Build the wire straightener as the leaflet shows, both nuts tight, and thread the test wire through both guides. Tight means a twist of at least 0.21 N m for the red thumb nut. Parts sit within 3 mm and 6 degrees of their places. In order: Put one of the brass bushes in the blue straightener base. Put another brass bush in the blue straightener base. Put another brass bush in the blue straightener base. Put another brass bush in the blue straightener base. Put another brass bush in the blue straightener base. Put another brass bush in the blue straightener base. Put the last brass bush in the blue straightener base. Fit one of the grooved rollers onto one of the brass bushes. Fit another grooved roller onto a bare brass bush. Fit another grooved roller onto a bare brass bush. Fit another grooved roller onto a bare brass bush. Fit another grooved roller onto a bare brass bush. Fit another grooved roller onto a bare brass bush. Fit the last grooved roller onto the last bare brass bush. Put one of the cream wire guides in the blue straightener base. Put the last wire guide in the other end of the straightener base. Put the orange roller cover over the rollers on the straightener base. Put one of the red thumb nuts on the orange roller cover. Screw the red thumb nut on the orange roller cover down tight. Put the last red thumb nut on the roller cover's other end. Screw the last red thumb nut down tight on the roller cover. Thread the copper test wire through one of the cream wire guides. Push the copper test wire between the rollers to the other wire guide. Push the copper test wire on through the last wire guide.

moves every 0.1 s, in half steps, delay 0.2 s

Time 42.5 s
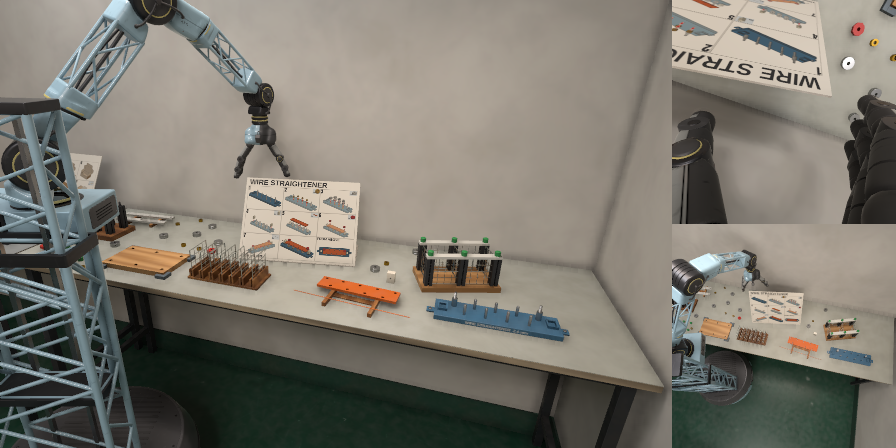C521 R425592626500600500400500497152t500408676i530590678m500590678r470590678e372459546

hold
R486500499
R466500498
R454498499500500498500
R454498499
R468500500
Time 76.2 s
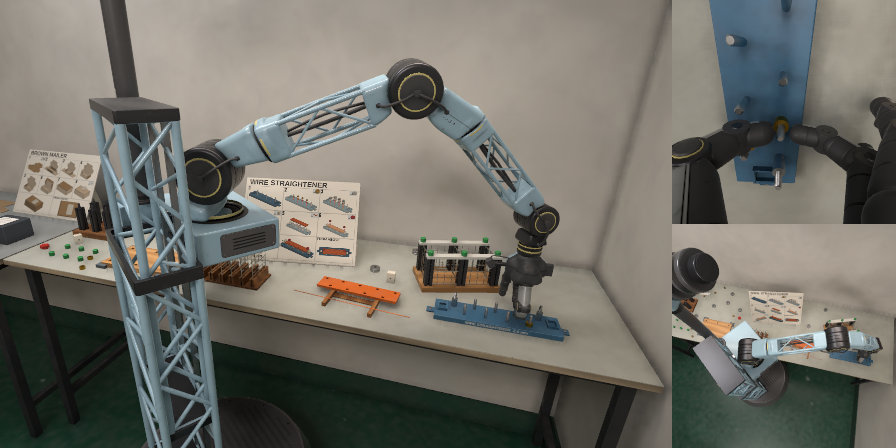C521 R623652493500600500528500596021t500475658i530609668m500520660r470608670e536507483

R494402502500498500500t500497499i500508494r500512491
R490392505500496502500t500500499i500507495
R484392507500496502500i500505496r500503497
R475394512500496502500r500503497
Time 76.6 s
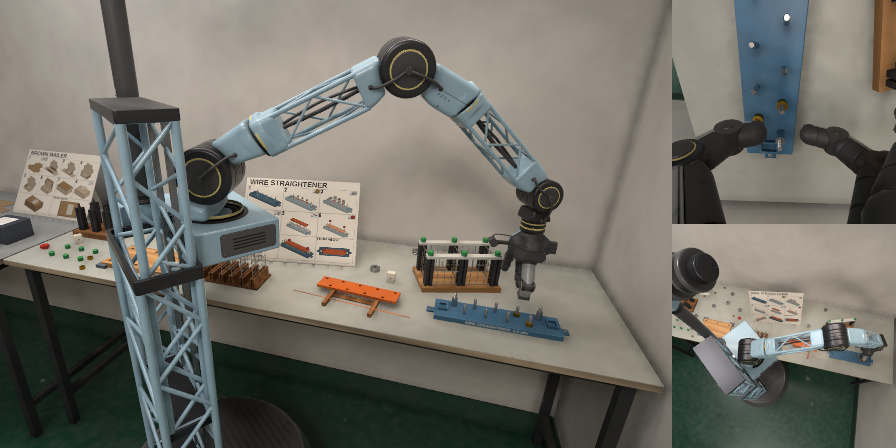C521 R622632494501600500527500596034t500470658i530622659m500527660r470622659e530493483

R465396516500494502500
R455400519500494502500
R447406521500494502500r500504496
R438414526500494502500
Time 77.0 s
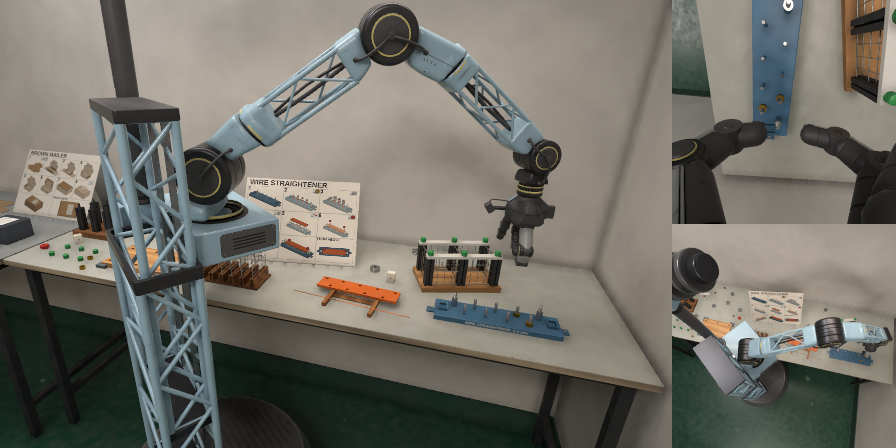C521 R615609497501600500523500597034t500470658i530624657m500528660r470622660e518477483

R428422531500494502500r500504496
R420430533500494502500r500503497
R416438535500494502500
R410446538500494502500
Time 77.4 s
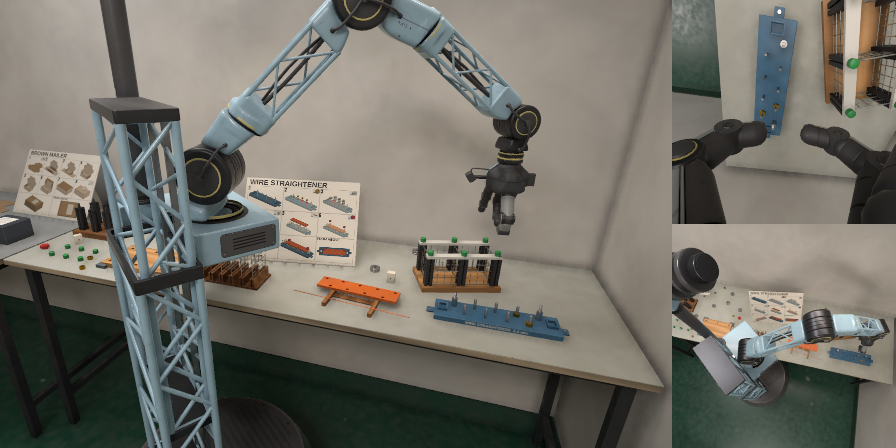C521 R600592503501600500518500598034t500470658i530624657m500528660r470621660e502461485

R406454540500494502500
R404460540500494502500r500503497
R404466540500494502500
R400472542500494504500
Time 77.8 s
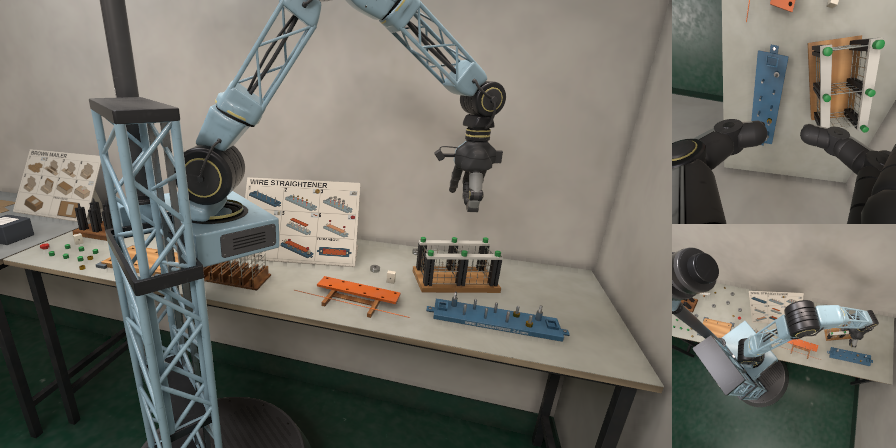C521 R580582511502600500513500599034t500470658i530624657m500528660r470621661e485449488

R399478545500494504500r500503497
R399482543500494502500
R399484543500494502500r500503497
R399488543500494502500r500503497
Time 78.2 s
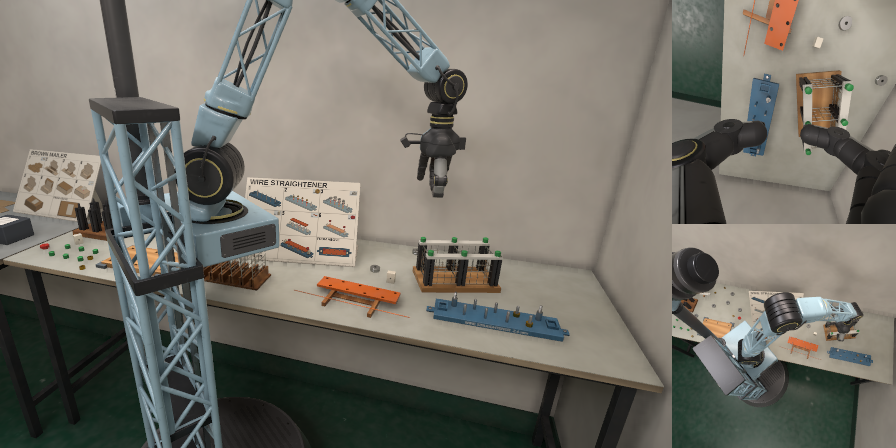C521 R558576520501600500509500600034t500470658i530624657m500528660r470619662e467441490

R399490543500494502500r500503497
R399494543500494504500r500503497
R397496545500494504500
R399498545500494502500r500505496
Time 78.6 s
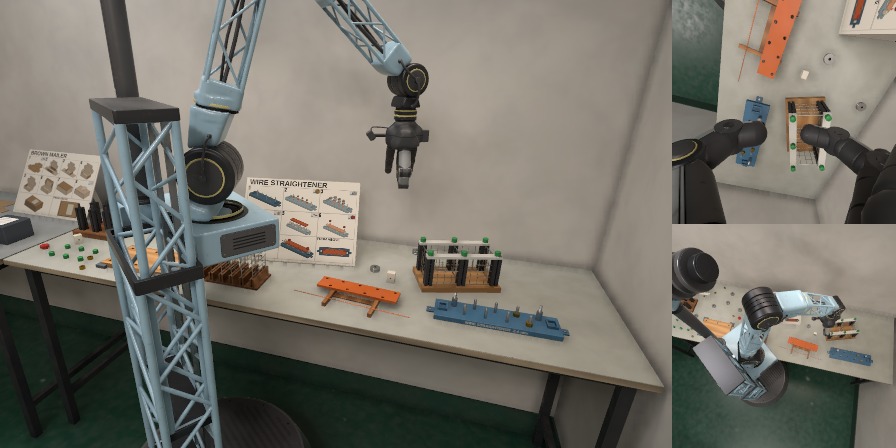C521 R536574529501600500504500600034t500470658i530624657m500528660r470616664e450435492

R399498545500492502500
R399500543500492502500r500506495
R406500538502494502500r500505496
R441500524r500504496
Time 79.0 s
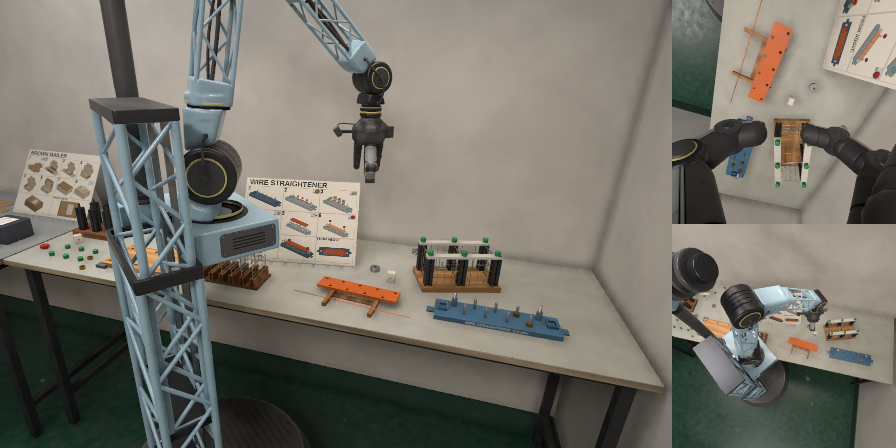C521 R516574537501600499500501600034t500470658i530624657m500528660r470620661e438433493

R479500509r500503497
hold
R504500500500500502500
hold
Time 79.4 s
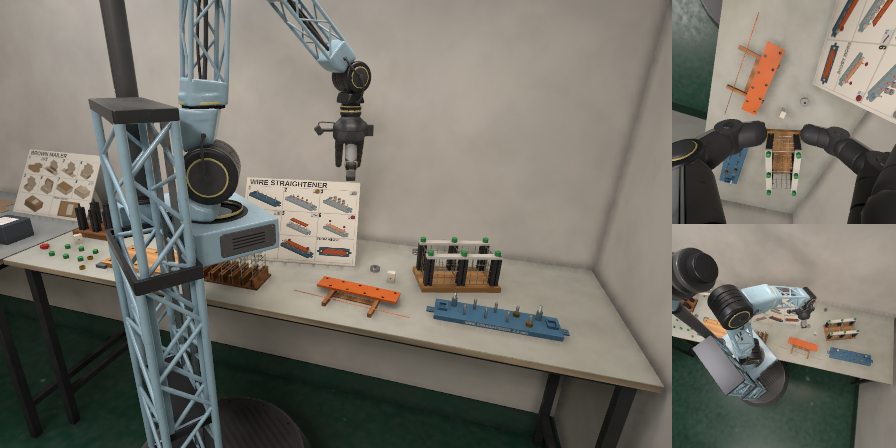C521 R506574542501600500498500600034t500470658i530624657m500528660r470624658e429432493

hold
hold
hold
hold
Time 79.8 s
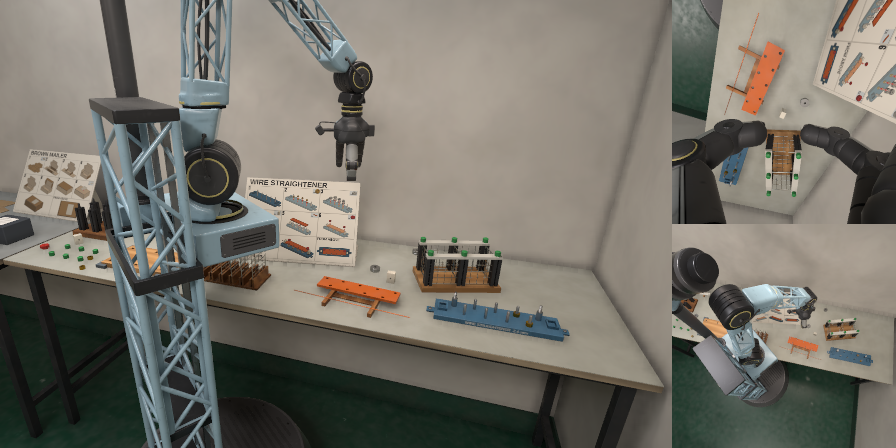C521 R506574542500600500498500600034t500470658i530624657m500528660r470624657e430432493

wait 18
R455500519500496500500e485498481
R412500538500494500500
R371500554500492500500
R336502569500490500500
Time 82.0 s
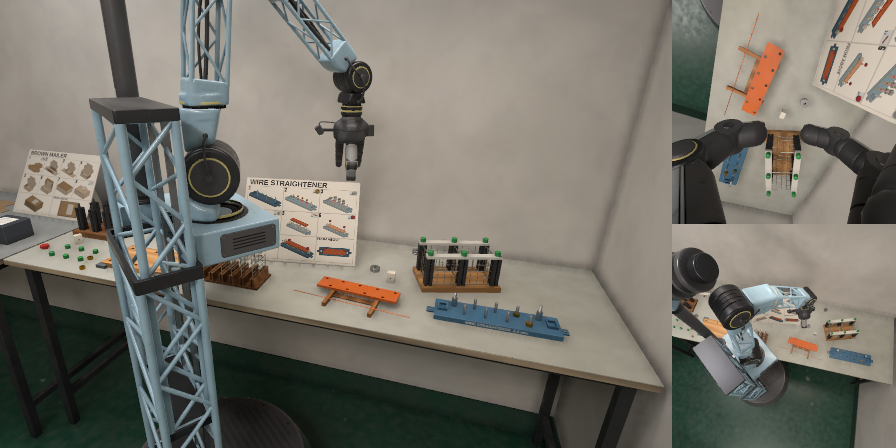C521 R504574542500600500497500600034t500470658i530624657m500528660r470624657e429432493

R307502578502488502500
R283502588502486502500
R265502591502484502500
R255502592502484502500
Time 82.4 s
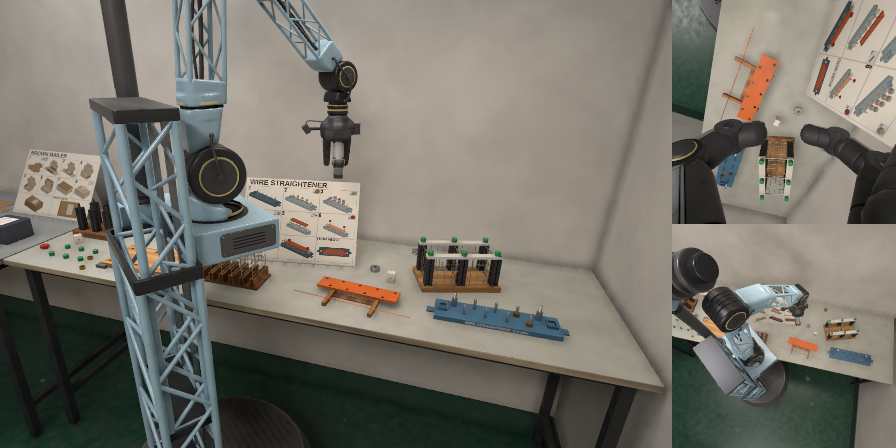C521 R492574549501600499495501600034t500470658i530624657m500528660r470624657e423432490

R253504590502484504500
R261506583502484504500
R274508577502486504500
R302512567502488504500
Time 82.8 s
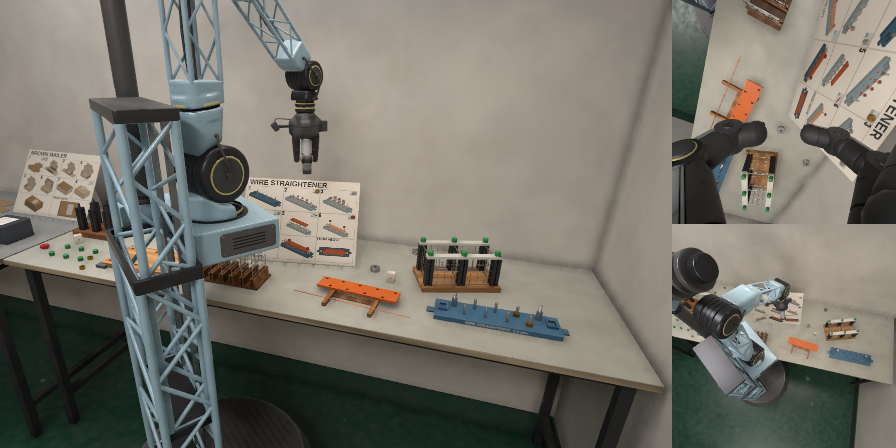C521 R464574561501600499488501599034t500470658i530624657m500528660r470624657e418432483

R339514556500490504500
R385516545500492504500
R402520542502492506500
R398524541502492506500
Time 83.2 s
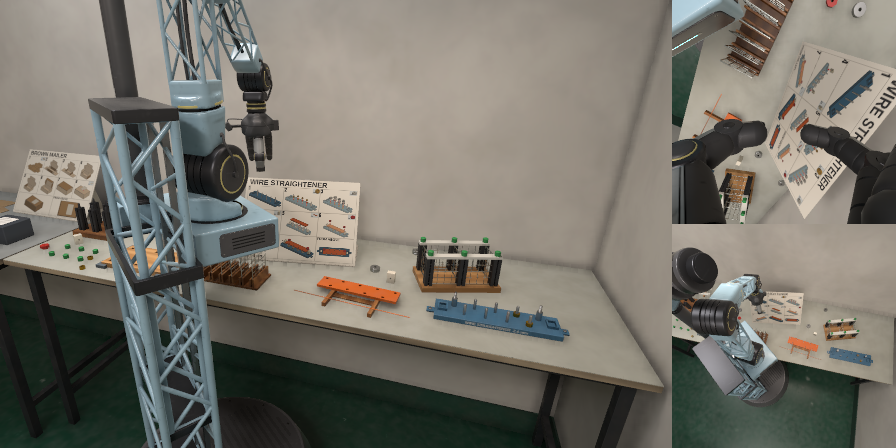C521 R432576572502600499482501598034t500470658i530624657m500528660r470624657e417432484

R399528543500494504500
R402532542500494504500
R404540542502494504500
R406546538502494502500
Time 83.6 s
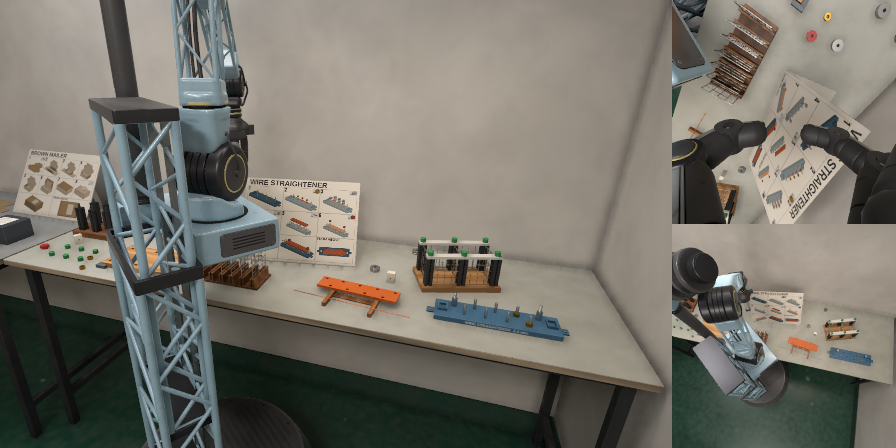C521 R408583582501600499476501597034t500470658i530624657m500528660r470624657e421433501

R408554538500494502500
R412560538500494504500
R420570533502494504500
R428578531502494502500
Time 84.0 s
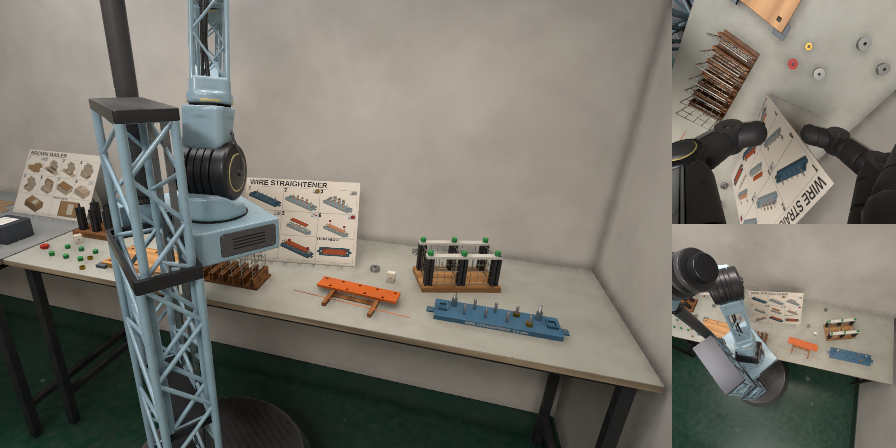C521 R389594590501600499472501596034t500470658i530624657m500528660r470624657e422437523

R436586526502494502500
R444592526502494502500
R455598519502494502500
R465602516502494502500
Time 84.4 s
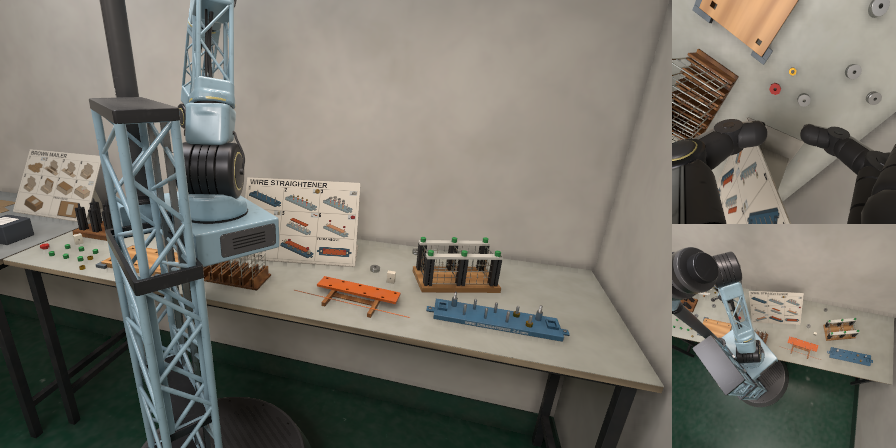C521 R374612596501600499467501594034t500470658i530624657m500528660r470624657e415447547

R475606512502494502500
R483608509502496502500
R490608505e426566563
R496602502502498500500
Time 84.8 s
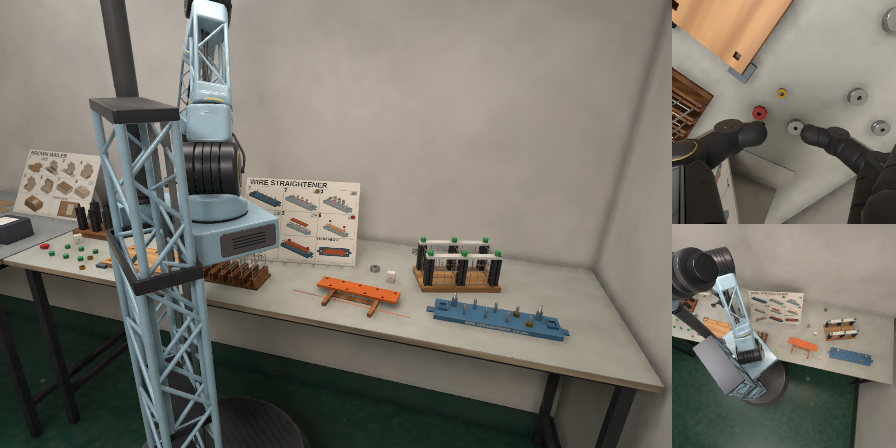C521 R368635598500600499464501593034t500470658i530624657m500528660r470624657e403461565

R500580502
R502556502
R504528500
hold
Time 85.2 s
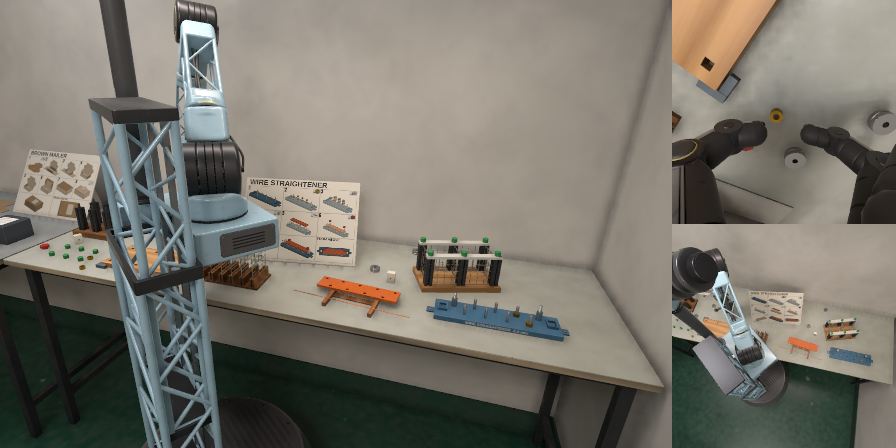C521 R367653599501600499463501593034t500470658i530624657m500528660r470624657e391473575

hold
R500500500
R500500500
R502490496500494500500
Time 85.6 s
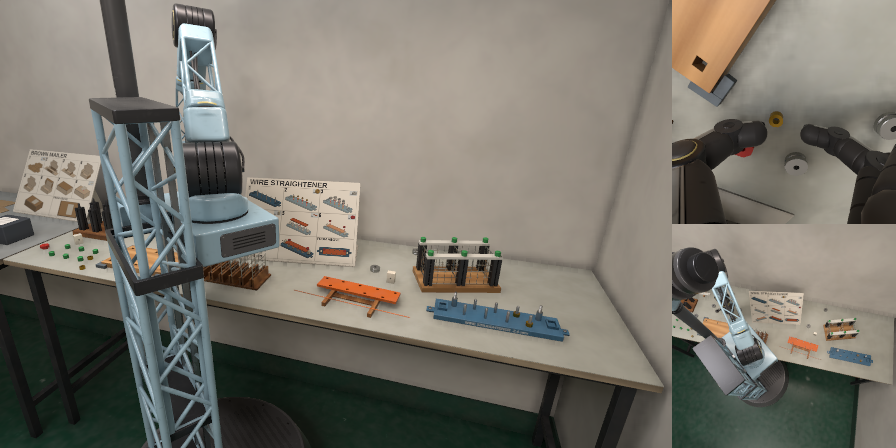C521 R368654599500600500463500593034t500470658i530624657m500528660r470624657e390474575

R503482490500490500500
R503492488500488502500
R503508490500490500500
R502512494
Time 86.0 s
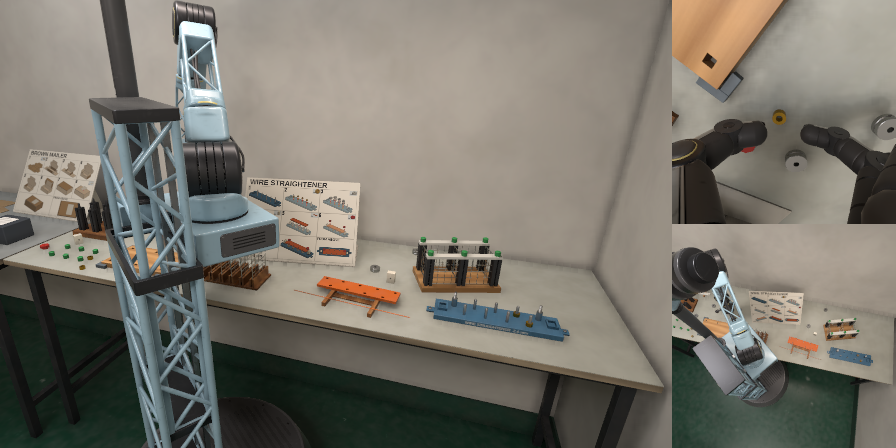C521 R368652597500600500457500590034t500470658i530624657m500528660r470624657e392472574

R500504498500498500500
hold
hold
R500512500t500502500m500498500
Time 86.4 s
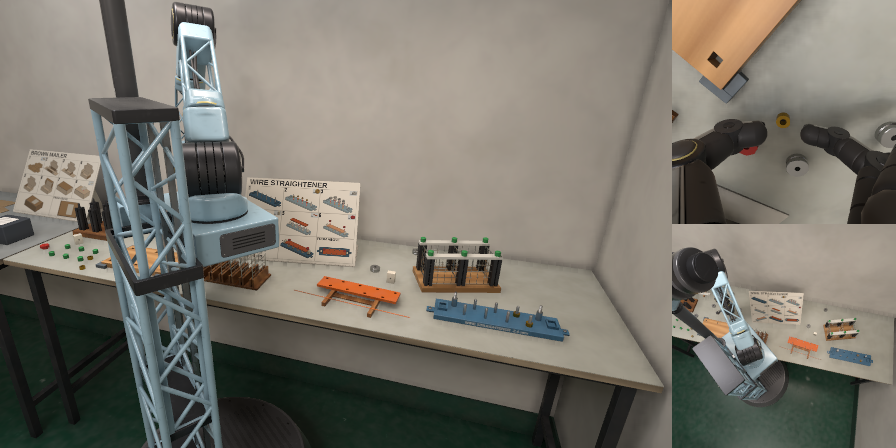C521 R368653596500600500455500589034t500470658i530624657m500528660r470624657e391473574

R500524500t500505500m500495500
R502526502m500495500
R502520502t500504500m500495500
R502510500t500503500m500495500
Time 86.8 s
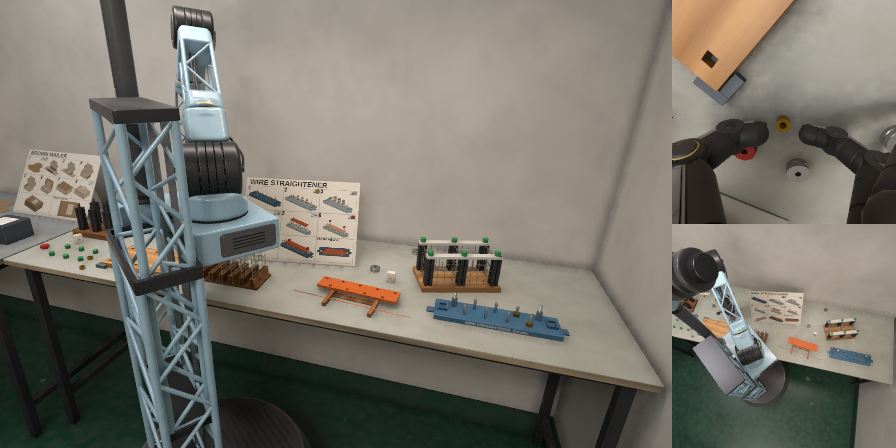C521 R368657597500600500455500589027t500474658i530624657m500524660r470624657e389476577

R500502500m500495500
Rt500503500m500495500
Rt500504500m500495500
Rt500504500m500495500
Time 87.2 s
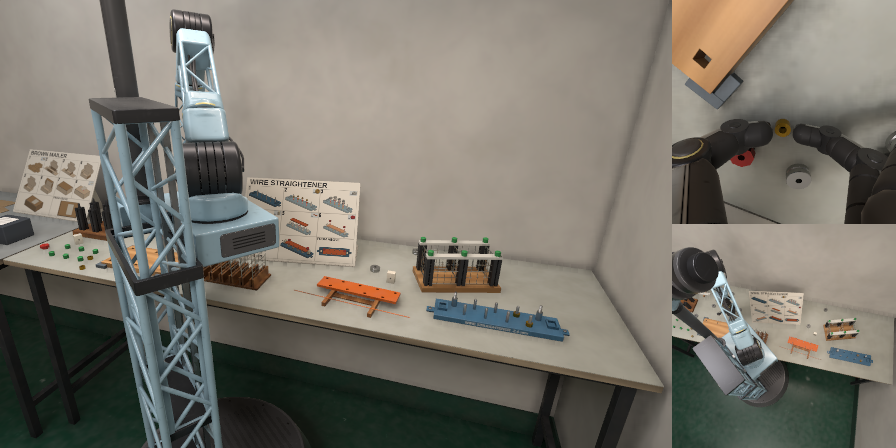C521 R369659597500600500455500589018t500477658i530624657m500518660r470624657e388477577

Rt500504500m500495500
Rt500504500m500495500
Rt500500499m500499499
Rt500501498i500498502m500496497r500498501
R500498500t500503497i500494505m500494496r500493506
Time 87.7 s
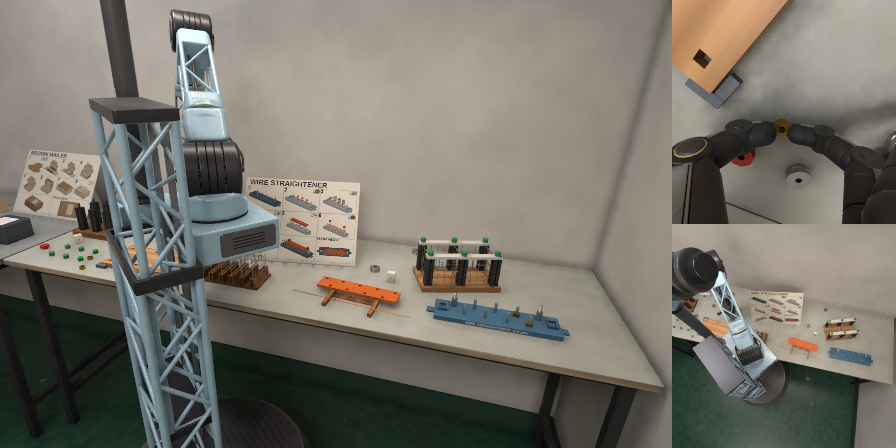C521 R369659597500600500455500589010t500480659i530624657m500514661r470624657e388477577

R500484500t500505497i500493506m500493496r500492506
R500474500i500492506r500492506
R502480500i500492506m500492496r500492506
Ri500492506r500492505
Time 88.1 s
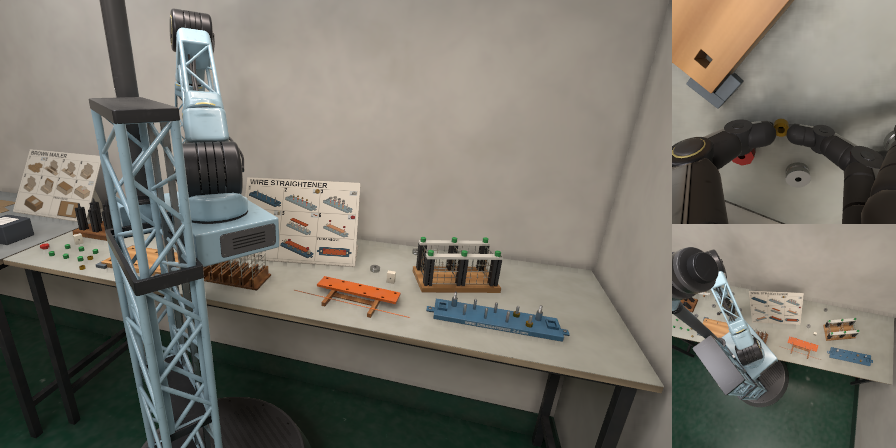C521 R368656597500600500455500589010t500479658i530619662m500513660r470617663e389475576

Rt500506497i500492505r500492505
R498498498i500492505r500492505
R500492498i500492505r500492504
R502460500i500492505r500492504
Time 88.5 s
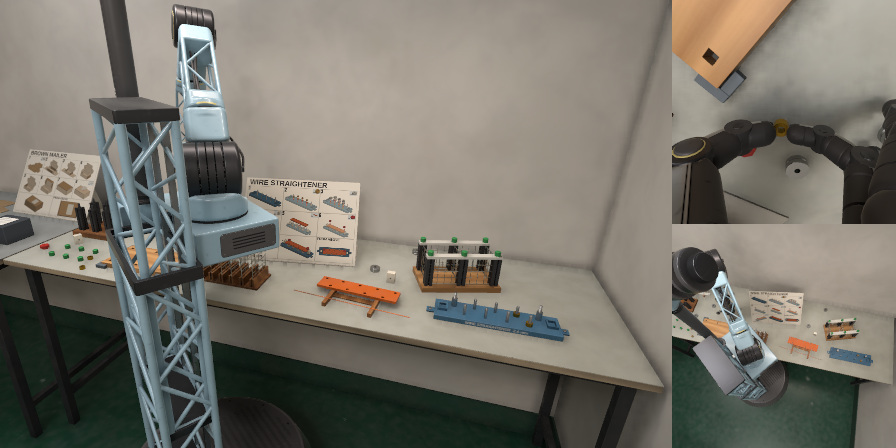C521 R369655597500600500455500589010t500479658i530608669m500513660r470608669e390474575

R504424500i500491504r500493504
R508398495500502500500
R510392495500506500500i500495502r500495503
R516390495498506500500
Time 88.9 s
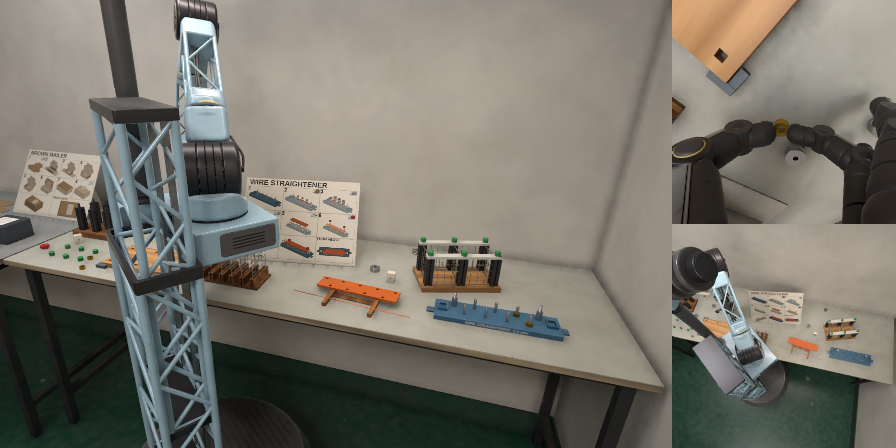C521 R369644596500600500455500589010t500480658i530598675m500513660r470599674e399463567

R524392492498506500500
R534394492498506500500
R541396487498506500500
R551402485498506500500
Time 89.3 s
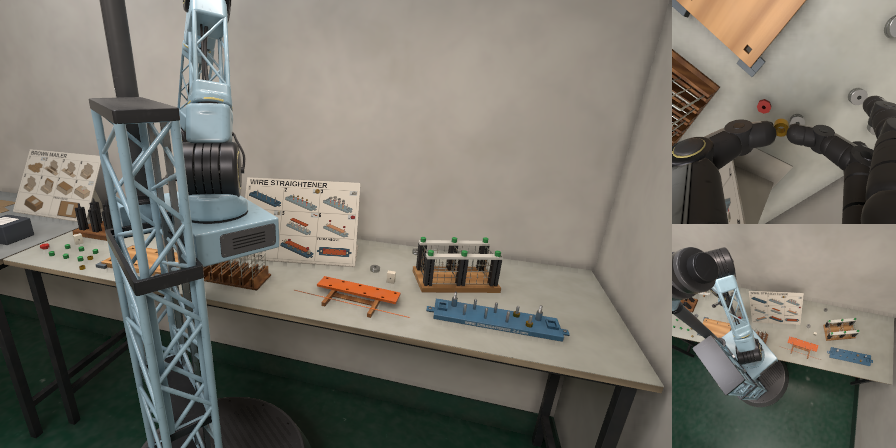C521 R373620595500600501459499591010t500480658i530595676m500513660r470595676e413449549

R561410482498506500500
R571418479498506500500
R581428475498506500500
R588438472498508500500
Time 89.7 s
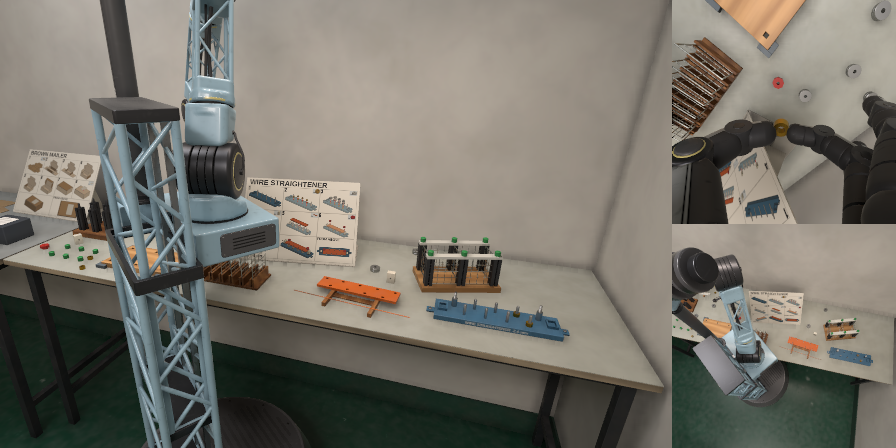C521 R385599592500600501463499593010t500480658i530595676m500513660r470595676e422438526

R594446472498508498500
R600458472498506498500
R604468469498506498500
R606478467498508498500
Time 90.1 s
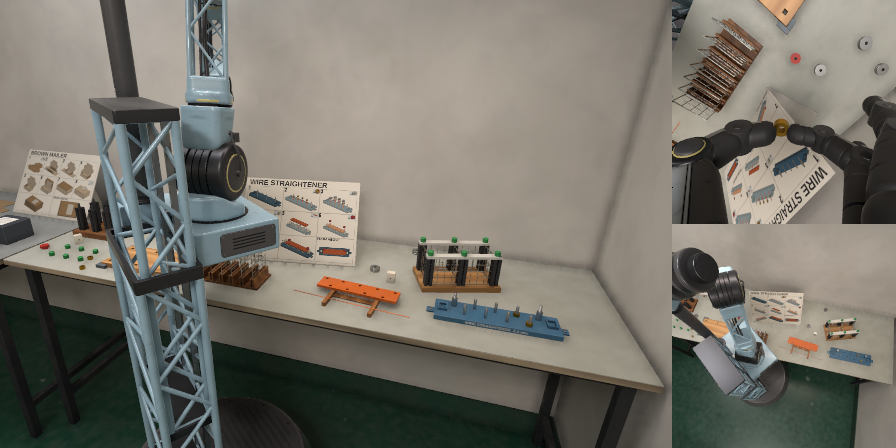C521 R404586586500600501467499595010t500480658i530595676m500513660r470595676e423433505

R608484467498508498500
R610490467500506498500
R610494469500506498500
R608498467498508498500
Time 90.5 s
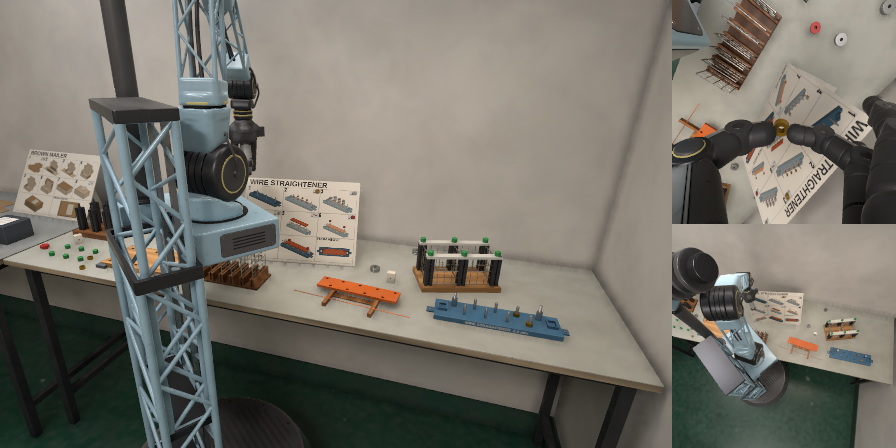C521 R427582579499600500472499596010t500480658i530595676m500513660r470595676e421432494

R608500467498508498500
R610502465500508498500
R610502463500506496500
R608500463498506496500
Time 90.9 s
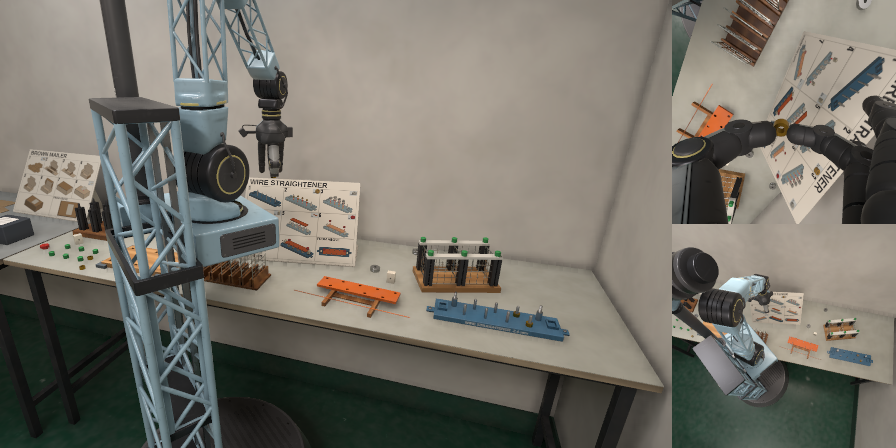C521 R447581573499600500477499597010t500480658i530595676m500513660r470595676e422432493

R608500463498508498500
R608500459498508498500
R607500455500508496500
R605502455500508496500
